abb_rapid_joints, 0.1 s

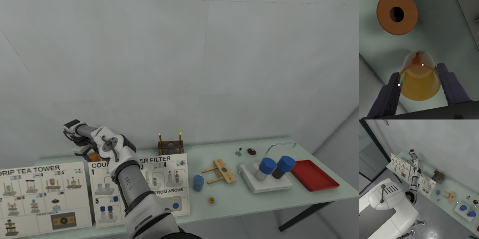R joints -32 93 -110 36 -72 81 165, 708 528 111, 0 -1 -100, -99 16 -1, 51. Torso joints 672. Base. Camera 258 2 701, 82 2 -57, 2 -100 0
MoveAbsJ [-31.6,93.2,-109.9,36.2,-72.2,81.2,165.0], vmax, fine, tool0;
g_MoveTo 51.2;
Set_torso [671.6];
Set_base [0.0,0.0,0.0];

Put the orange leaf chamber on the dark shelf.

MoveAbsJ [-30.4,97.7,-108.5,38.1,-70.9,85.2,165.5], vmax, fine, tool0;
g_MoveTo 41.3;
Set_base [-0.1,0.1,0.0];
